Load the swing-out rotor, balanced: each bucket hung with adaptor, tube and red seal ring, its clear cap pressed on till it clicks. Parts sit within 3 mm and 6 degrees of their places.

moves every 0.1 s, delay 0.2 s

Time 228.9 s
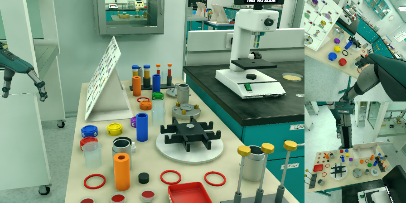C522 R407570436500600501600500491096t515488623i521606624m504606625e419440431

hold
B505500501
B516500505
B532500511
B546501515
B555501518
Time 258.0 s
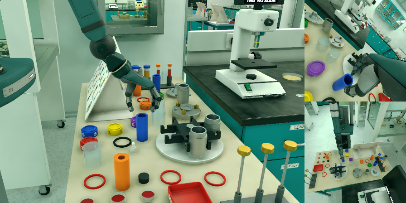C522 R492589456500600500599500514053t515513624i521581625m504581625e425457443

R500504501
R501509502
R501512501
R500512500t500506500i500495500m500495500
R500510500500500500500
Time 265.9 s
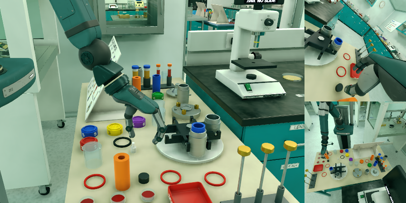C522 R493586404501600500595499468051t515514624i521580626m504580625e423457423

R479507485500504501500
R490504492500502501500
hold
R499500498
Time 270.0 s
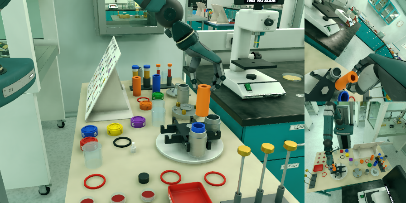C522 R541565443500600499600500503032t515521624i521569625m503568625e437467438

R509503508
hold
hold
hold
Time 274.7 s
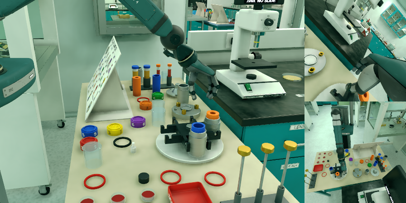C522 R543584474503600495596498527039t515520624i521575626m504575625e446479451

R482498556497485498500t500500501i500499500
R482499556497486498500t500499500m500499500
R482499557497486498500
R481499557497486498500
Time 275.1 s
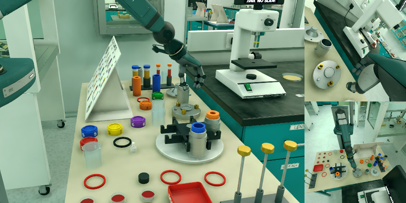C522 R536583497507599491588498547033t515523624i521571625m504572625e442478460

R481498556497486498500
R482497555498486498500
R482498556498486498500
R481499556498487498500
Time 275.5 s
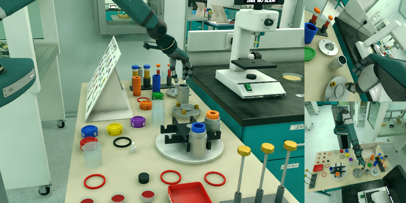C522 R529583519511599489577498564034t515522624i521571625m504571625e439480470

R481498556498487497500
R481498555498487497500
R481498555498487497500
R481499555498487497500
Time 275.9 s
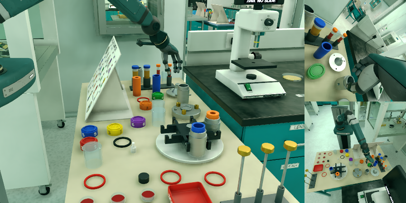C522 R522582542517598488563498577035t515522624i521571625m504571625e437484480

R481498556498487497500
R481498555498488497500
R482498554498488497500
R483498551499489497500
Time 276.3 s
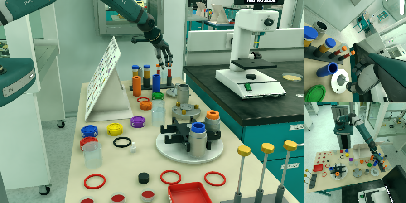C522 R515581564523597488547499588035t515522624i521571625m504571625e434491489

R486499540499491497500
R490499527500494498500
R494499514
R498500505
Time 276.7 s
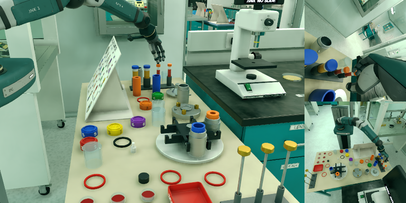C522 R509581584529595489533501594035t515522624i521571625m504571625e431503498

hold
hold
R500504502
R499509504500499500500
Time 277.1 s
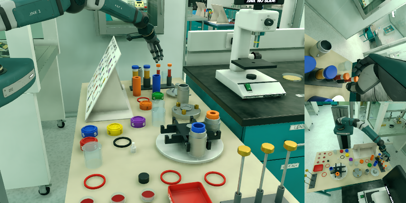C522 R507580588529595490531500595035t515522624i521571625m504571625e431506500

R499513504
R500512502t500505500i500496500m500496500
R500510501
R500509500i500496500m500496500
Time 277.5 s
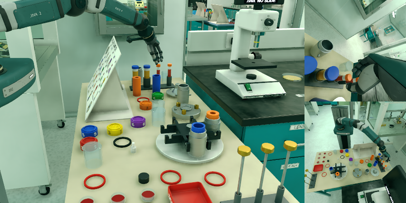C522 R507584589530595490530500595035t515522624i521571625m504571625e431509501

R500506500t500504500i500496500m500496500
R500504500t500504500i500496500m500496500
Rt500504500i500496500m500496500
Rt500504500i500495500m500496500
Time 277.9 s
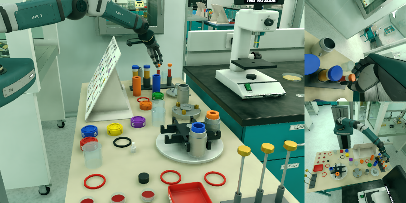C522 R507587590530595491530500595025t515527624i521567625m504567625e431512501

Rt500504500i500495500m500496500
Rt500499500i500501500m500495500
R500498499t500501500i500499500m499500500
R500491499t500506498i500496498m500500499
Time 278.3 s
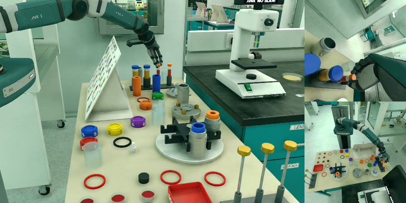C522 R507588590530595491530500595017t515530625i521562626m504562625e431512501

R500481500t501512497i500493498m500499499
R500466499t501510497
R501455497
R504454487500502500500t501508498m500497499
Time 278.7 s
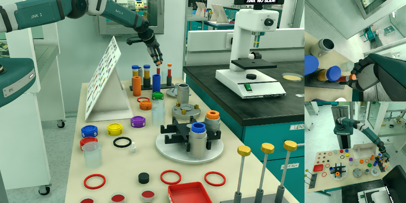C522 R507584590530595491530500595016t515531624i521562625m504562625e431510501

R507459476500503500500
R511468463500505500500t501507498
R514476455500506500500t501508498i499493498
R516485450500507500500t501510497m501496498
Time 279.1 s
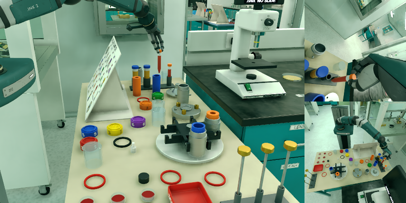C522 R509567585530595490532499595015t515532624i522562625m504562625e430497496

R517491448499507500500t501511497i499492498
R517496447499507500500
R517497447499508500500
R518498446500508500500
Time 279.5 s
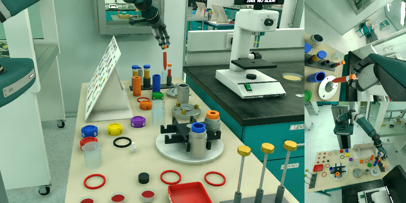C522 R515559565529595488541499591015t515532624i521561625m504561625e429482486

R518497446500508500500
R517498445500509500500
R517497445500509501500
R518497446499509500500
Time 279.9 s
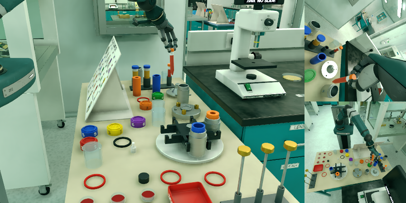C522 R521558544528595485551499586015t515532624i521561625m504561625e430473476

R518498446499508500500
R518498445499509500500
R517497446500509500500
R517497445500509500500
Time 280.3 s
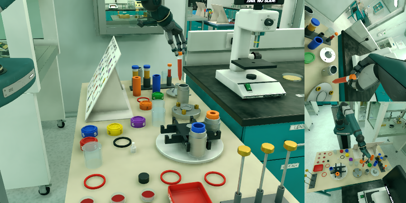C522 R528558521526595481561499579015t515532624i521561625m504561625e430468467

R517498445500509500500
R518497445500509500500
R518498445500509500500
R518498445500509500500
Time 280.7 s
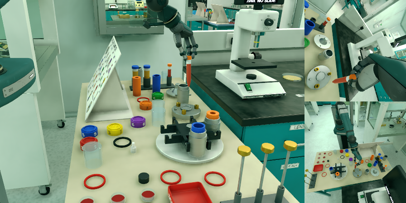C522 R535556499523595478571499570015t515532624i521561625m504561625e431466459

R517498445500509500500
R517497445500509500500
R517498445500509500500
R516501448500509500500
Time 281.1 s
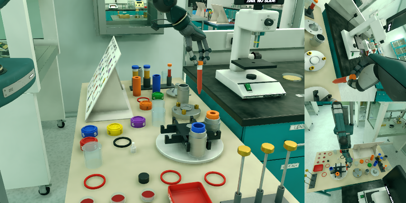C522 R542556478520595475580499560015t515532624i521561625m504561625e434465451

R515505453500508500500
R511508466499505499500
R506510479499503499500
R502507490
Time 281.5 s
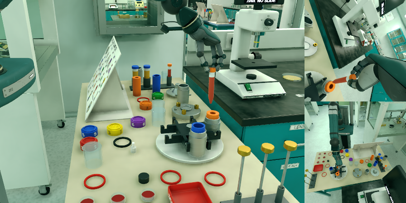C522 R548556457516595473587499549015t515532624i521561625m504561625e437467444

hold
hold
hold
R500503501503504500500
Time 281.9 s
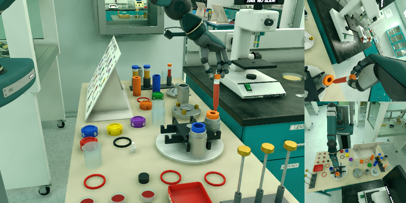C522 R550559451516595472588499547015t515532624i521561625m504561625e439469442

R501507501506507501500
R501511501505507501500
R500513500503504500500
R499518500
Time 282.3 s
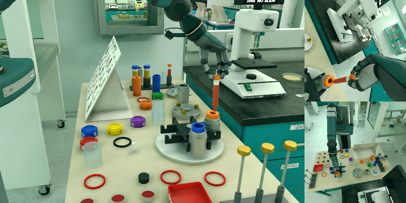C522 R550561452514596476591497541015t515532624i521561625m504561625e440470442

R500522500
R501526500
R500529500
R499529500
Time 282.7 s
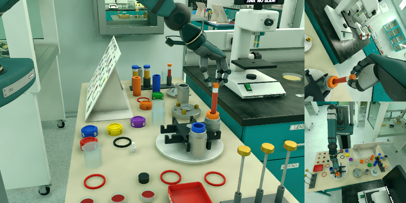C522 R550569452514596477592496539015t515532624i521561625m504561625e443473442

R500526500
R500521500
R500515500
R500509500
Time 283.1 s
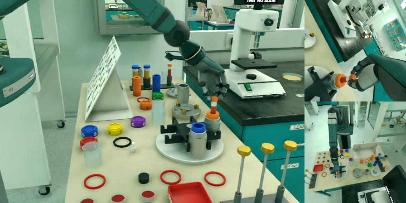C522 R550579452514596477592496539015t515532624i521561625m504561625e446477443

R500505500
hold
hold
hold
